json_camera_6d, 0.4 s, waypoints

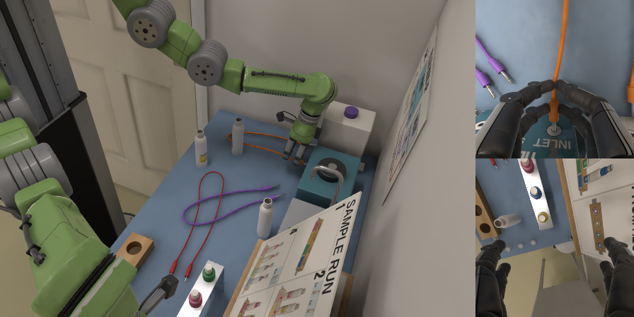R -136 297 529, 3 69 72, 80 42 -43, 126, tips 18 -74 147, 18 74 147, -18 74 147, -18 -74 147. L 173 -4 1148, -19 72 67, 43 -55 71, 0, tips 19 7 148, 18 -7 147, -18 -12 146, -18 11 146. Base. Camera 867, 3 -70 -71
{"right": {"position": [-0.136, 0.297, 0.529], "rotation": [0.603, -0.585, 0.542, 0.797, 0.419, -0.435], "gripper": 0.126, "thumb": [0.018, -0.074, 0.147], "index": [0.018, 0.074, 0.147], "middle": [-0.018, 0.074, 0.147], "ring": [-0.018, -0.074, 0.147]}, "left": {"position": [0.173, -0.004, 1.148], "rotation": [-0.884, -0.419, 0.206, 0.429, -0.553, 0.714], "gripper": 0.000, "thumb": [0.019, 0.007, 0.148], "index": [0.018, -0.007, 0.147], "middle": [-0.018, -0.012, 0.146], "ring": [-0.018, 0.011, 0.146]}, "base": [0.000, 0.000, 0.000]}

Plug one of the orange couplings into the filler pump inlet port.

{"right": {"position": [-0.135, 0.298, 0.529], "rotation": [0.603, -0.584, 0.543, 0.797, 0.419, -0.434], "gripper": 0.126, "thumb": [0.018, -0.074, 0.147], "index": [0.018, 0.074, 0.147], "middle": [-0.018, 0.074, 0.147], "ring": [-0.018, -0.074, 0.147]}, "left": {"position": [0.182, -0.002, 1.143], "rotation": [-0.887, -0.407, 0.221, 0.430, -0.550, 0.716], "gripper": 0.000, "thumb": [0.018, -0.030, 0.122], "index": [0.018, 0.039, 0.110], "middle": [-0.018, 0.033, 0.114], "ring": [-0.018, -0.033, 0.113]}, "base": [0.000, 0.000, 0.000]}
